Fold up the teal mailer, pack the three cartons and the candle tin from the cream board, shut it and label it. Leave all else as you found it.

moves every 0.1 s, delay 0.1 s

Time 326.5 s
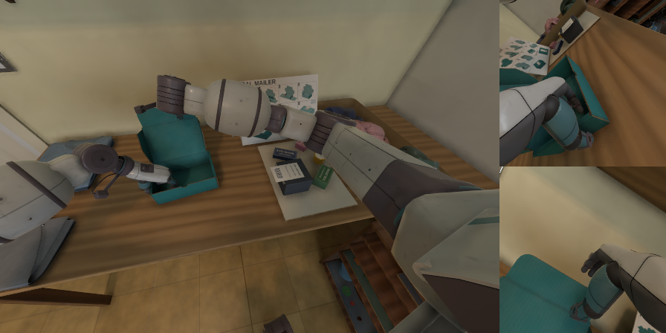C549 R427586403483586549471448581081t521508653i530609655m506609655e558580349 L414642341485598514407490465032t521481653i522412653m509445579e349570228

R499538505
R502534494
R503529490502500501500
R503519490507500502500e510513494
R502510492512500504500t500499500e511512494
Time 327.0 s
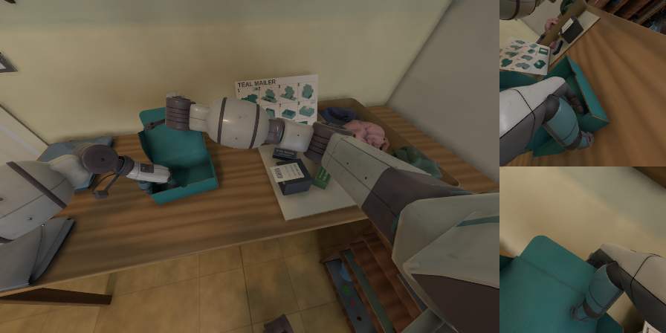C549 R428602402482585550472447580081t521507653i530609655m506609655e560588345 L414642341485598514407490465032t521481653i522412653m509445579e349570228

R502505493516500506500e512514493
R502507491517500506500e511518490
R503510489518500506500t500499500i500499500e511520489
R504511487518500506500e510520488
R504516486516500505500t500498500i500498500
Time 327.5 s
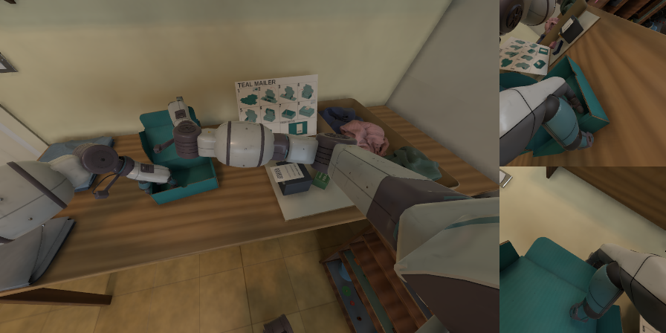C549 R429602398475567569478426564081t521508653i530611654m506609655e564594342 L414642341485598514407490464032t521481653i522412653m509445579e349570228

R504517485513500504500t500496500
R504519486509500503500i500496500
R504520487t500494500
R503519490t500493500
R502517492500500499500t500492500e503504497
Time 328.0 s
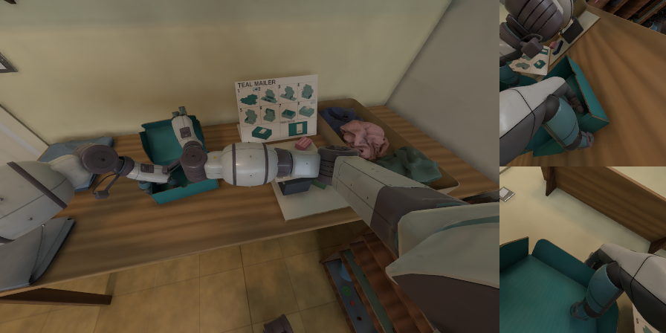C549 R432607390471555579483416552078t522511654i530610654m506610655e568603336 L414642341485598514407490464032t521481653i522412653m509445579e349570228

R501514495t499490499i499497500
R500512497499500499500t499489499i499496501
Rt499488499
R499509501t500488499i500495501
Rm501497499
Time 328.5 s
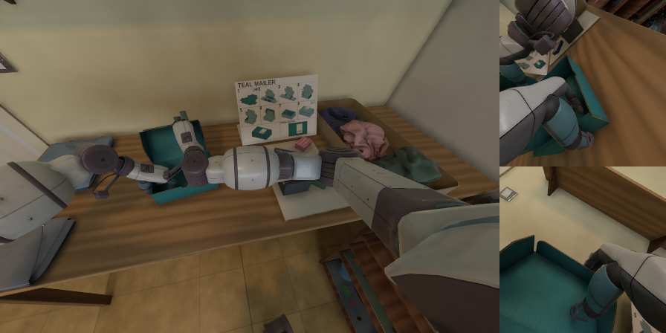C549 R433609387471556578482417553082t521509653i529611655m505611655e569603336 L414642341485598514407490464032t521481653i522412653m509445579e349570228

Rt500490499i500495500m501496499
Rt500500501i500499500m500499500
Rt500508500i500497500m500498500
Rt501515500i500493500m500496500
Rt501524498i500485500m500491499
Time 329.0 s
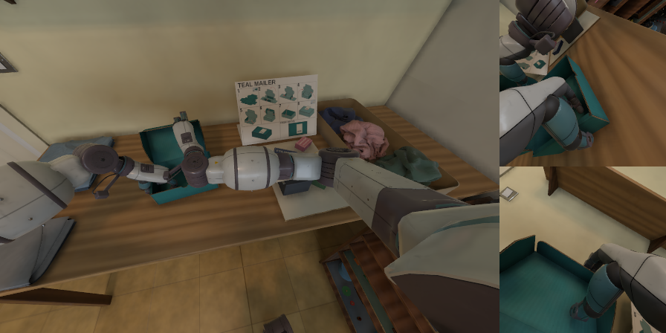C549 R433609387472556578482417553080t521511653i529611655m506611655e569603336 L414642341485598514407490464032t521481653i522412653m509445579e349570228

R499506502t502526497i500481500m500489499
R499506501t499489500i500498500m500497500
R499506501
R499506501i501505499m500503501
Rt500490500m500501500
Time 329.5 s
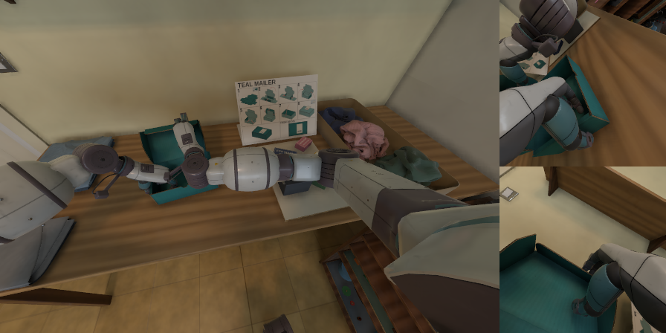C549 R433610387472555578482417552071t521516653i530607655m506607655e569604336 L414642341485598514407490464032t521481653i522412653m509445579e349570228

Rt500492500m500499500
R499503502t500492500i500498500 L499502502500500500500
Rt500492500m500497500
R499503502500500500500t500492500i500497500m500496500 Li500504500m500499499
Rt501493500i500496500 Lt499492499i500503500
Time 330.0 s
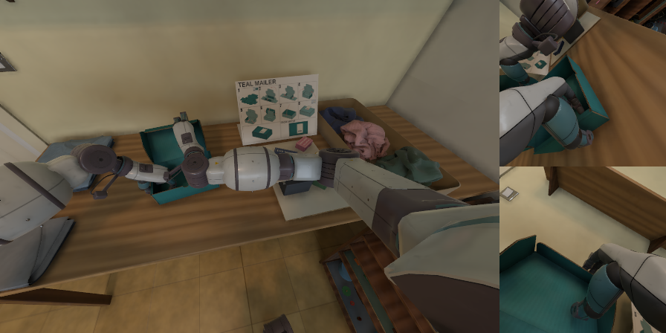C550 R433610386472556578482417553076t521511653i530608654m506608655e570603335 L414642341486598514407491464027t523477653i523414653m509444579e350570227

hold
Rm500496499 Li500502500
R499505501t501494500m500497499 L500505501499500501500t499495500i500499501m500501501
R500507501 L500510500498500503500t499496500i500498501m500501503
R500509501501501499500t501499500m500498500 L499514499497500505500t499497500i500497501m500501504
R500510501t500498500m500499500 L499515499t499497500m500501505
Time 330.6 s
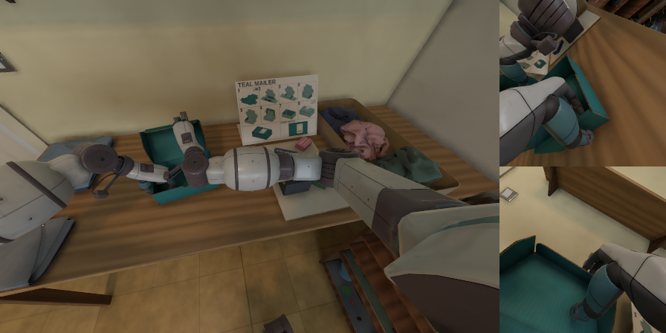C549 R433610387471556578482417553077t521509653i530607654m506607654e569604336 L414642341483598513407489464027t522478653i523416654m509445580e350570229

R500509501t500503500i499496500m500498500 Lt499497500i499496501m500501505
Rt500506500i499494500m500497499 Li499495501m500501505
R498504505t500504500 Lt499497499m500500504
R496496512499500499500t499498501i500500501m500501500 Lm500500503
R493487520497500499500t499489500i500508500m500508500e494487509 Li499495501m500500503
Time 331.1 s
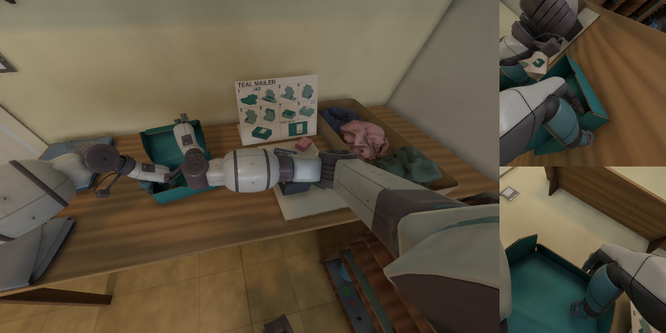C549 R433611386472555578482417552071t522514653i530605654m506606654e569604335 L414642341482598513407488464027t522478654i523415653m509446587e350570229

R491481525493500498500t499485500i500511500m500510501e492481513 Lt499497500
R491475524489500496500i500509499m500509500e490477515
R493467517485500495500i500506500m500504500e490473516 Lm500499501
R498459507483500494500t501497500i500502500m500501500e491469517 Li499494502
R504454494483500494500t500499500i500499500e495468516 Lm500500501
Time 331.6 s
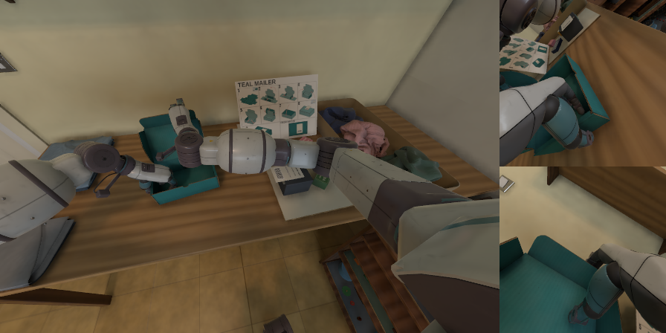C549 R430600395476567570478426563097t521500653i530617654m506617654e565595341 L414642341483598513407488464027t522479653i523416653m509446590e350569229

R513455483483500494500t500501500e500471513 L497509498
R522459475484500495500t500501500i500499500e507474510 L497494498
R530468470485500495500t500501500i500497500m500497500e513479507 L496476499
R536479466486500495500t500504500i500494500m500495500e518485504 L497455500499500501500t500498500i500497500m500500502
R539490463486500495500i500494500m500495500e520491501 L494445499499498500500t500501500i500497500
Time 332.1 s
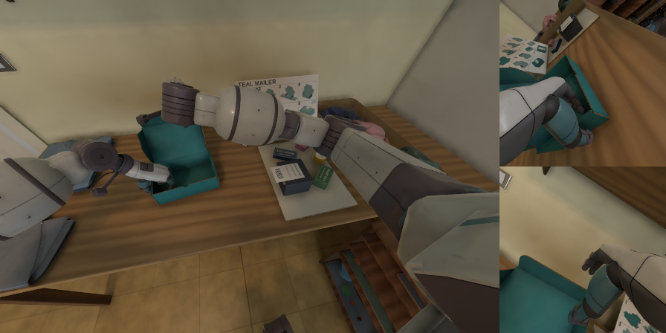C550 R439581385482585549471448580096t521500653i530616654m506616655e567581346 L413639340482598512408487464028t522476653i522410655m509446591e350567228

R541503462487500495500t500504500m500495500e524498497 L488450496500493498500t500505500i500494500
R541512463487501495500t500503500m500497500e526503494 L479460495500488497500t500508500i499491500
R541517463488501495500t500501500i500498500m500499500e528505492 L472469493500484495500t500511500i499489500
R541518463488501495500t500507500i500494500m500498499e529505491 L468473493501482494500t500510500i500490500
R542518462488500495500t500501500i500500501m500499500e529505490 L467476492501481493500
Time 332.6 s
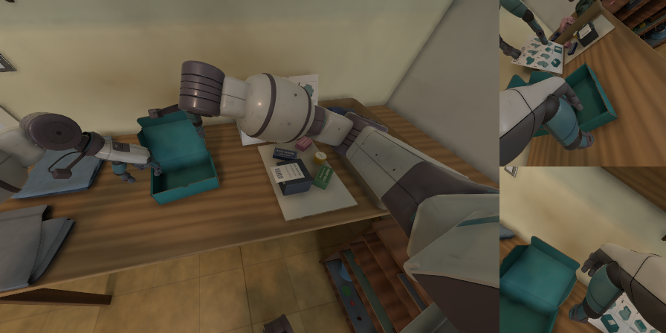C550 R459582366489595530468468589084t522505654i530609654m506609655e580581345 L406616338484598509413490451039t521483653i521400655m509446593e345558221

R536515468489500495500t500501500i500502500m500501500e525503492 L468476491501480493500t500504500i500497500
R521509482493501497500i500503500m500501501 L468476491501480493500
R507504495 L467475491501481494500
L466477491501481494500e495487469
L471480493501483495500
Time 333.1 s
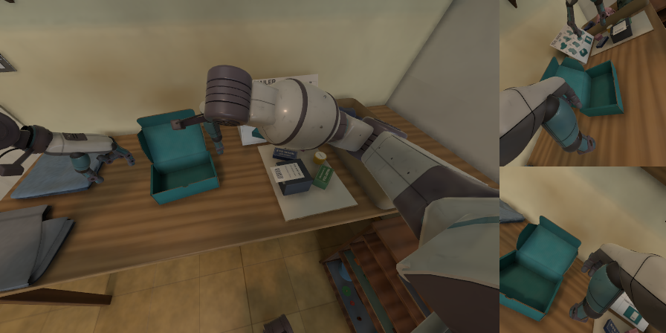C550 R473587353494598517467482593082t522507654i530609655m506610655e590582342 L389603334493599507434501425050t521490653i521394655m509446593e341553205

L484488496501490497500
hold
L501501501500500500500
L500501501
hold
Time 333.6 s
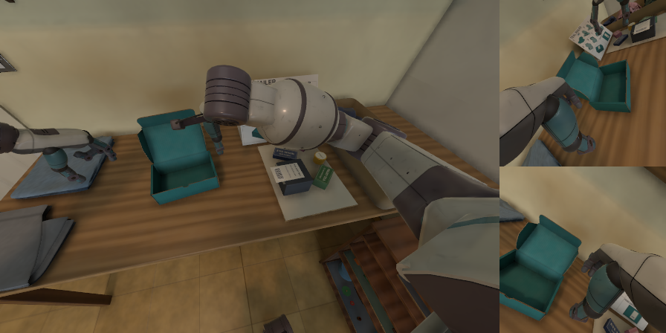C550 R473588353494598517467482593082t522507654i530609655m506609655e590582342 L382598332497600508446505416050t521490653i521394655m509446593e340550198

hold
R500500499 L501500499
R501499498 L501499498
R501498498 L501498498
hold
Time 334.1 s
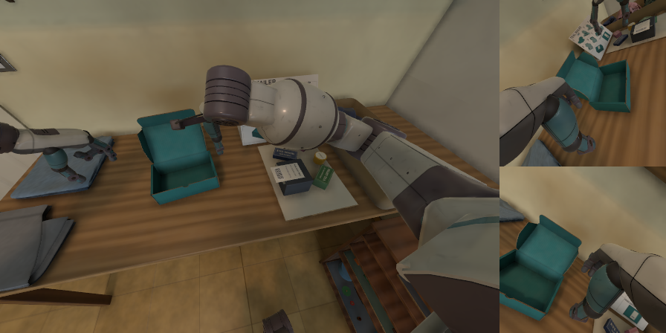C550 R473588353494598517467482593082t522507654i530609655m506609655e590582342 L382598332497600507446504416050t521490653i521394655m509446593e340550198

hold
hold
hold
B494501494
B481505480
B465509461
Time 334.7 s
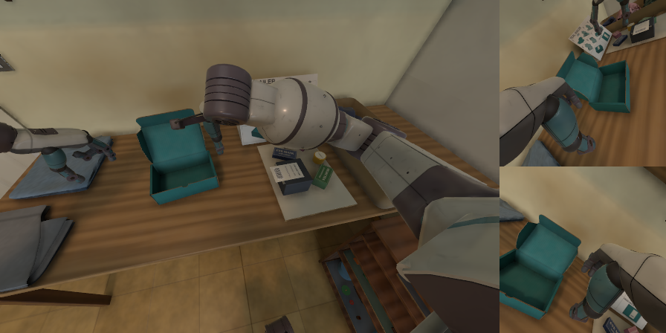C550 R473587352494599516467483593082t522507654i530609655m506609655e589582342 L383598331497600507446504416050t521490653i521394655m509446593e341549196

L503496495 B452513447
B447514442
B449514445
B459511456
B475507473
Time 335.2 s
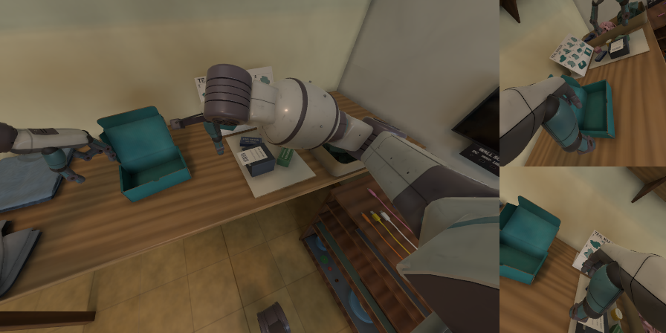C549 R473587353494598517467482593082t522507654i530609655m506609655e586582346 L382596331496600508446504416050t521490653i521394655m509446593e339550198

hold
hold
hold
hold
hold
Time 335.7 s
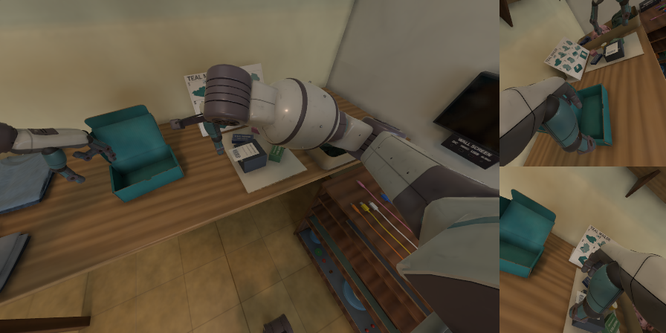C550 R473587352494598516467483593082t522507654i530609655m506609655e590582341 L383597331497600507446504416050t521490653i521394655m509446593e341549196

hold
L500500500
hold
hold
hold
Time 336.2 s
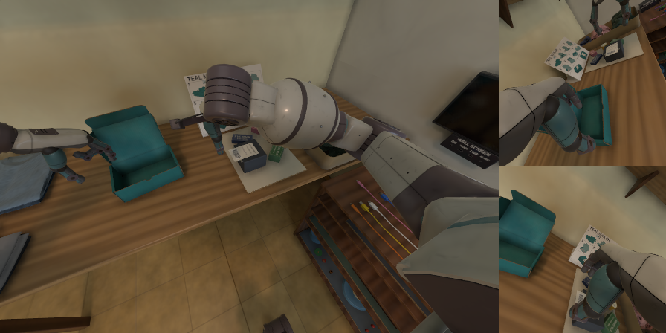C550 R473587352494598517467483593082t522507654i530609655m506609655e590582341 L383597331497600507446504416050t521490653i521394655m509446593e340550197

R514506516499498500500 L477500496500496500500
R528512532498497499500 L453500493500491500500
R537516543497496499500 L439500492501488500500
R536515542497496499500e551487481 L441499492501488500500e498495479
R536516543497496499500 L439500492501488500500e500495482
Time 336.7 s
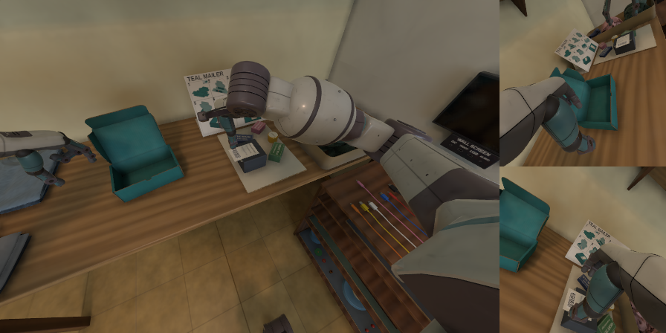C550 R483592365495599513463486592082t522507654i530609655m506609655e602581337 L365597329496600508457505410050t521490653i521394655m509446593e340549192

R536515543498496500500 L443501492500489500500e500495486
R536516542498496500500 L463501495500493500500
R537517542497496500500 L486501498
R537516543497496499500
R537516543498496499500
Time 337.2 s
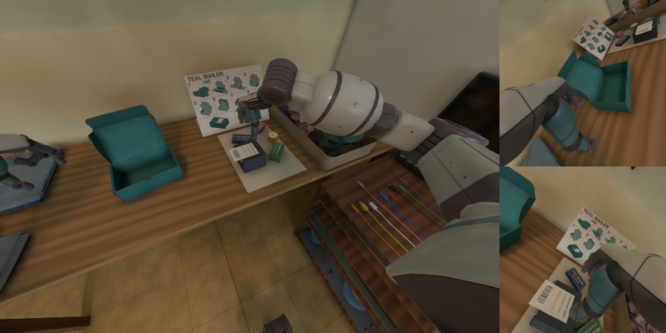C550 R503601388497600507455492589082t522507654i530609655m506609655e624574327 L346597326496600507468506405050t521490653i521394655m509446593e340548186

R536516542498496499500
R535516542498496500500
R535515542498496500500e512492493
R535515542498496499500e508493496
R536516541498496499500e505494498
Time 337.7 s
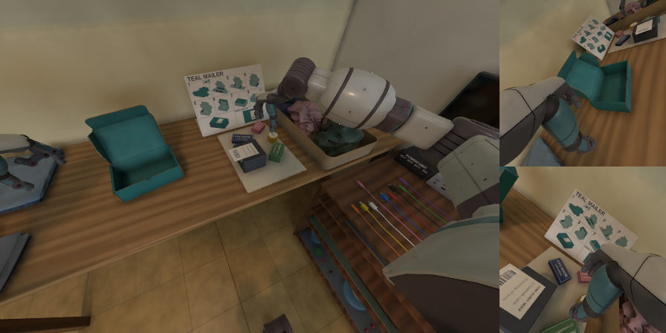C550 R519608407498600503449497586082t522507654i530609655m506609655e630571323 L347597326495600507468506405050t521490653i521394655m509446593e340548186

R533518539498497499500
R525525529499498499500
R515530518
R506524507500499500500
hold
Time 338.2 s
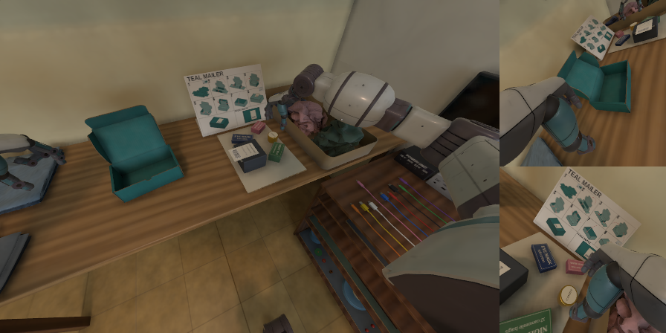C550 R531619421500600500445500584082t522507654i530609655m506609655e631571323 L347597326495600507468506405050t521490653i521394655m509446593e340548186

hold
hold
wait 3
R500500501 L500500501
hold
L500500501
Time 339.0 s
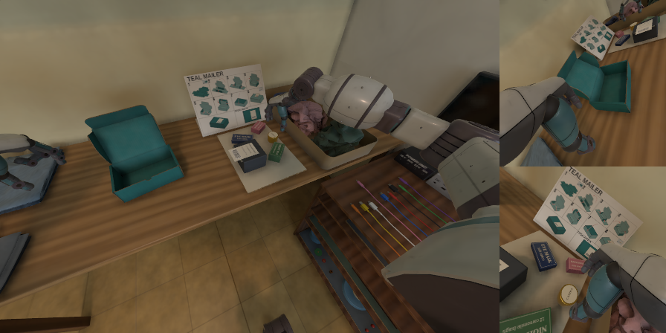C550 R531620421500600500445500583082t522507654i530609655m506609655e631572323 L347597326495600507468506405050t521490653i521394655m509446593e340548186

hold
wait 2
R499504498t500502500i500496500m500496500
R498507497t500504500i500495500m500495500
R498509496
R498508496t500499500i500499500m500500499
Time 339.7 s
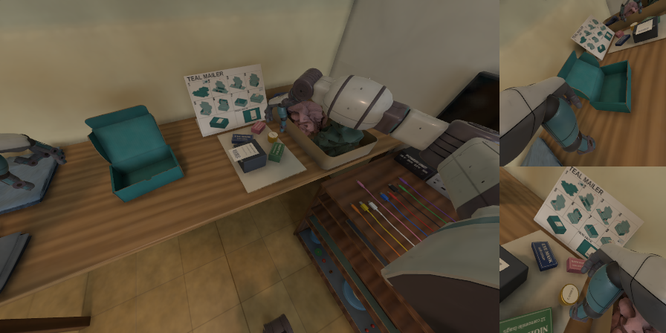C550 R531622421500600500445500583077t522508654i530606655m506606655e631572322 L347597327495600507468506405050t521490653i521394655m509446593e340548186

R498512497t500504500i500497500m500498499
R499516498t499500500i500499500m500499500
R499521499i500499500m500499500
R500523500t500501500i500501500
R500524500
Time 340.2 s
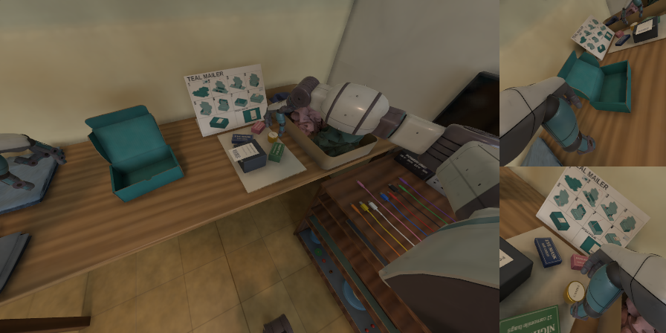C550 R530628420500600500445500583073t521511654i530603655m506604654e630575322 L347597327495600507468506405050t521490653i521394655m509446593e340548186

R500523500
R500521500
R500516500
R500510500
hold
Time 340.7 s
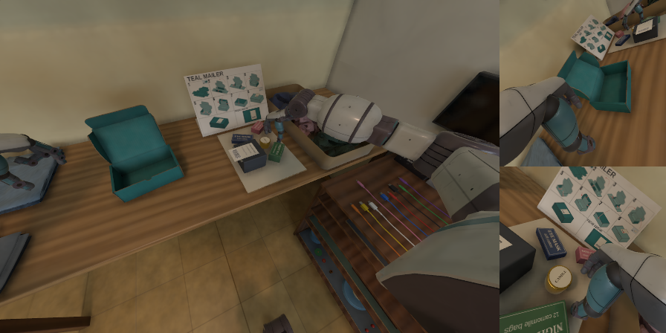C550 R530639420500600500445500583072t521512654i530604655m506604654e629579321 L347597327495600507468506405050t521490653i521394655m509446593e340548186

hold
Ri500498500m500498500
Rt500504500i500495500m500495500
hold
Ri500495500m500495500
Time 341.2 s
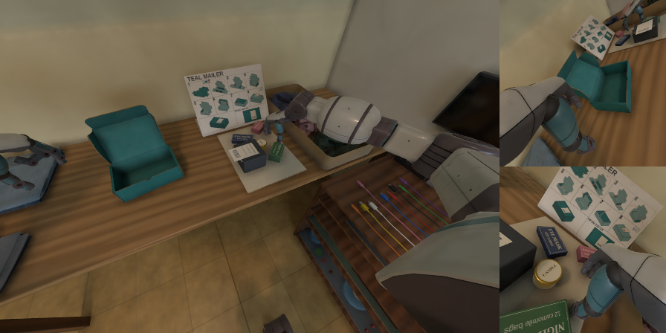C550 R530640420500600500445500583069t521512654i530602655m506602654e629579321 L347597327495600507468506405050t521490653i521394655m509446593e340548186

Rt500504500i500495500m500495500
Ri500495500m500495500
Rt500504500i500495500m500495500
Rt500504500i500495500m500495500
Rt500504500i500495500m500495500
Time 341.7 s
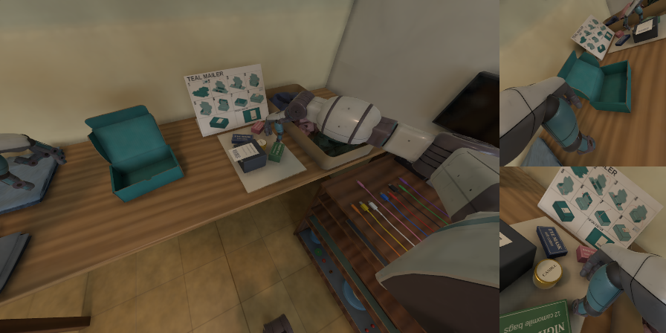C550 R530640420500600500445500583054t522519654i529593655m506593654e629579321 L347597327495600507468506405050t521490653i521394655m509446593e340548186

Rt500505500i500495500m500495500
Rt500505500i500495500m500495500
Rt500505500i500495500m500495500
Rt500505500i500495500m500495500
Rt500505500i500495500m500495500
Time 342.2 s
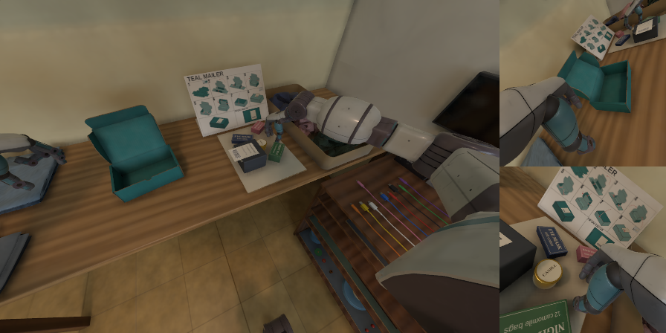C550 R530640420500600500445500583041t522525654i529586655m506586654e629579321 L347597327495600507468506405050t521490653i521394655m509446593e340548186

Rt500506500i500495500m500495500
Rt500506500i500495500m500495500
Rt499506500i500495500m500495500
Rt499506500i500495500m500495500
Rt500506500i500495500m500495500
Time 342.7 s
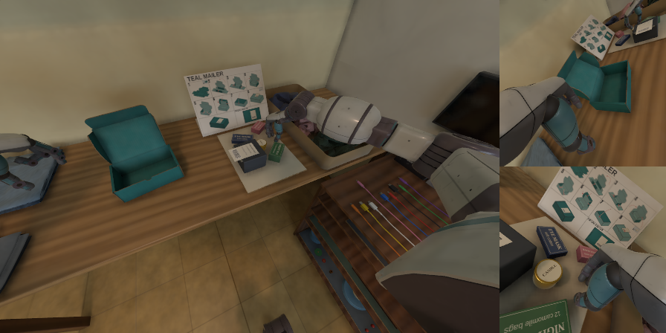C550 R530640420500600500445500583025t522533654i529579655m506579654e629579321 L347597327495600507468506405050t521490653i521394655m509446593e340548186

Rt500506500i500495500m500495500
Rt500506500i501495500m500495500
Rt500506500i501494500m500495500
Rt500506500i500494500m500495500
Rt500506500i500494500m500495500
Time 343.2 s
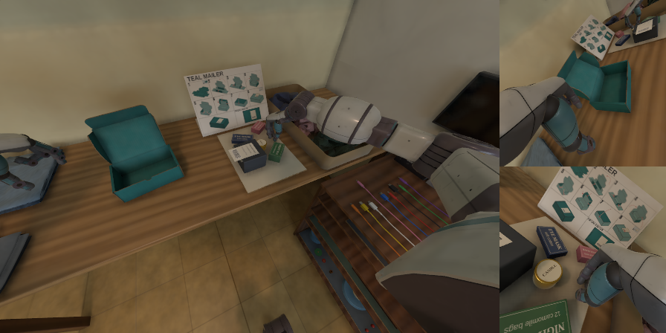C550 R530640420500600500445500583007t522543654i530570655m506570655e629579321 L347597327495600507468506405050t521490653i521394655m509446593e340548186

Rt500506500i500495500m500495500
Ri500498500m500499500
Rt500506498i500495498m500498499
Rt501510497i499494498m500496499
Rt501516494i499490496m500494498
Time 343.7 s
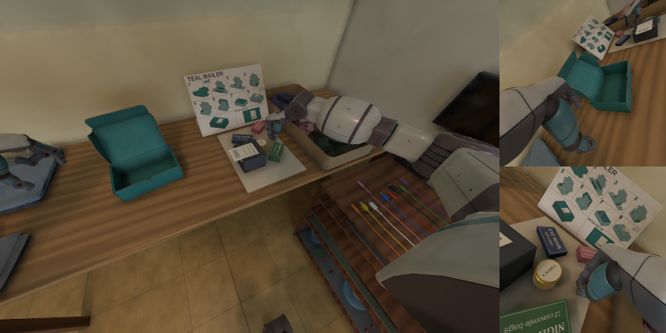C550 R530640420500600500445500583000t522549654i530565655m506566654e629579321 L347597327495600507468506405050t521490653i521394655m509446593e340548186

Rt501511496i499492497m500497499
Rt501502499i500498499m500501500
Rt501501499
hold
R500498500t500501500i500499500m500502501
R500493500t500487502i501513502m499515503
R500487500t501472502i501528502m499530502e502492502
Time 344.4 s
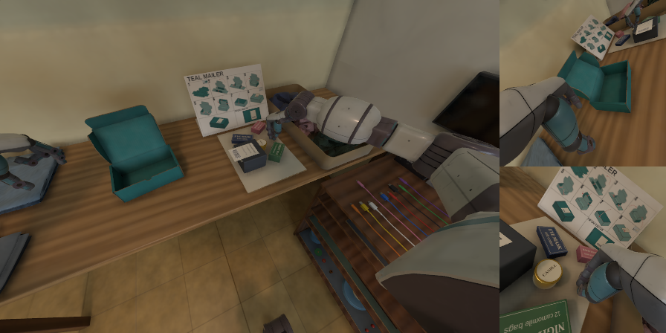C550 R530640420500600500445500583000t521550653i530565655m506564654e629579321 L347597327495600507468506405050t521490653i521394655m509446593e340548186

R500485500t500457500i500546500m500541500
R500485500i500532499m501530499
R500485500t500481498i499518497m501517498
R500484500t500495499i499503498m500506499
R500485500
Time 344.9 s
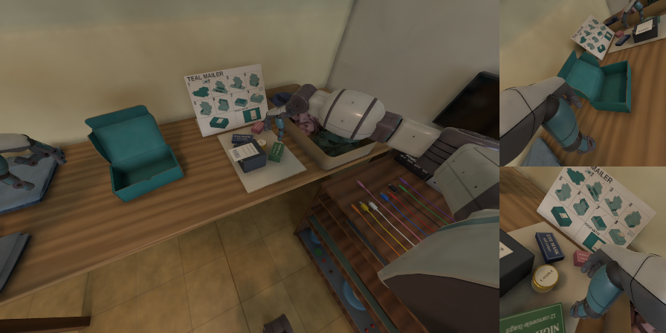C550 R530632420500600500445499583081t521507653i530609655m506608655e630575321 L347597327495600507468506405050t521490653i521394655m509446593e340548186

R500485500
R500485500
R500484500
R500485500
R499486499
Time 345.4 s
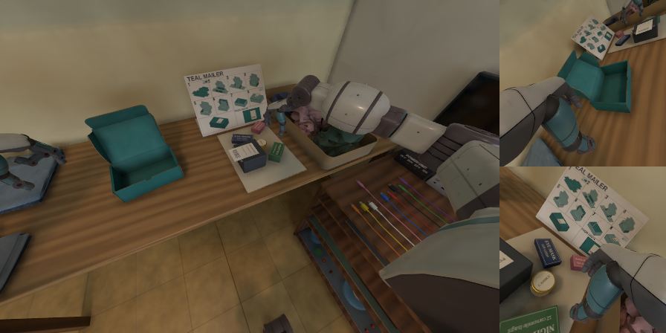C550 R530625420500600500445500583082t521507653i529609654m506609655e631574322 L347597327495600507468506405050t521490653i521394655m509446593e340548186

R498490497500502500500
R496493496500503500500
R494496494500504500500
R492498493500504500500
R492500492500505499500
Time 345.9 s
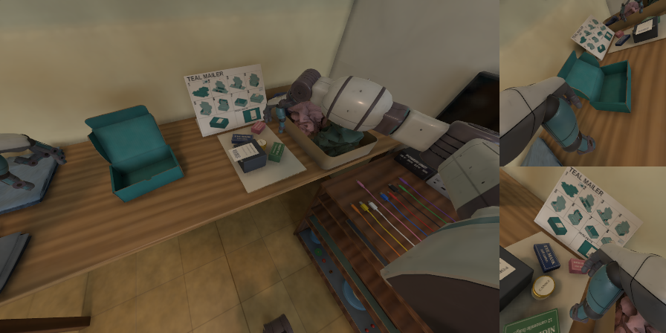C550 R528620418499600500448499585082t521507653i529609654m506609655e631573322 L347597327495600507468506405050t521490653i521394655m509446593e340548186

R492500492500505499500
R492500492500505500500
R492500492499505500500
R492500492500505500500
R491500492500505500500
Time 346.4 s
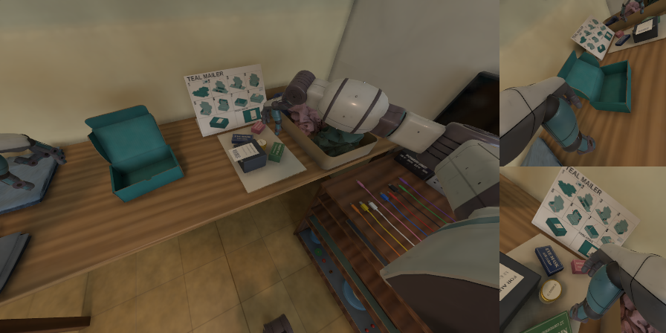C550 R525620414500600500456500590082t521507653i529609654m506609655e630574323 L347597327495600507468506405050t521490653i521394655m509446593e340548186

R491501491500505500500
R491501491500505500500e496500503
R492501492500505500500
R492499492500505500500
R492500492499506500500
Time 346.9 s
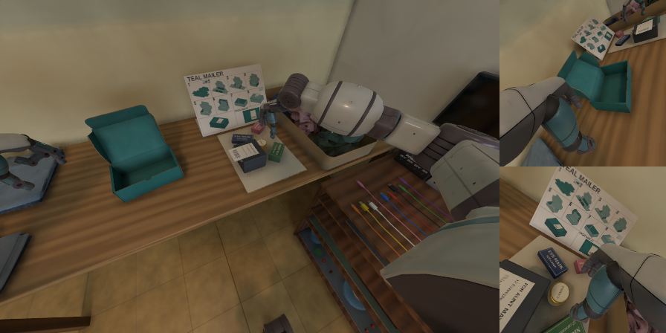C550 R520620410500600501464499593082t521507653i529609654m506609655e628575323 L347597327495600507468506405050t521490653i521394655m509446593e340548186

R492500492500506500500
R492500492500505499500
R492500492500505499500
R491500492500505500500
R492500492500504500500
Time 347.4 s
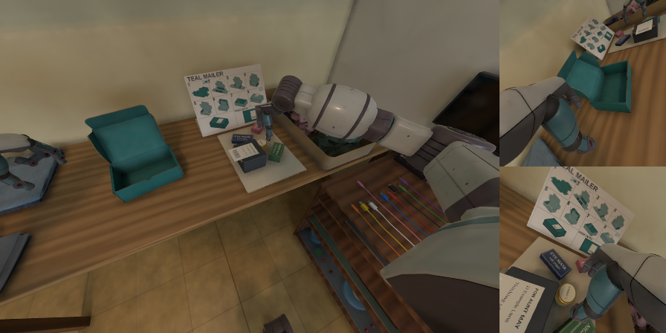C550 R516620406500600500473500596082t521507653i529609654m506609655e625577325 L347597327495600507468506405050t521490653i521394655m509446593e340548186

hold
hold
hold
hold
R498514500500498500500t501503500i500497500m500498500
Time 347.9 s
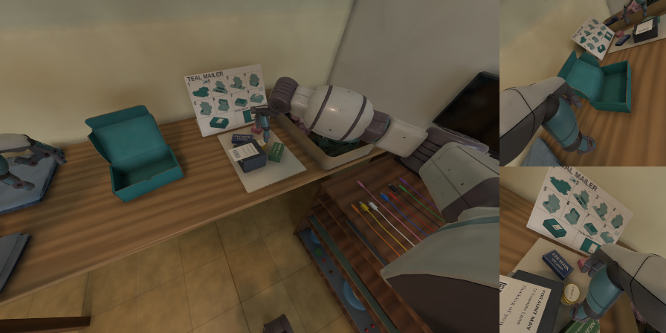C550 R514620404500600500477500597082t521507653i529609654m506609655e624578325 L347597327495600507468506405050t521490653i521394655m509446593e340548186

R497526499500497500500t501504500m500499500
R498533498t501508500i500495500m500498500
R499527500500499500500t500501500i500499500m500499500
R500526500m500498500
R500524500m500499500e500505498
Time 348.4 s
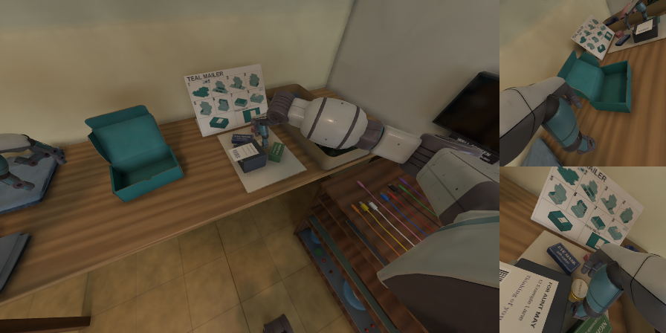C550 R514632404500600500474500596074t522512653i529605654m506607655e623582324 L347597327495600507468506405050t521490653i521394655m509446593e340548186

R500521499
R500516500
R500509500
hold
hold
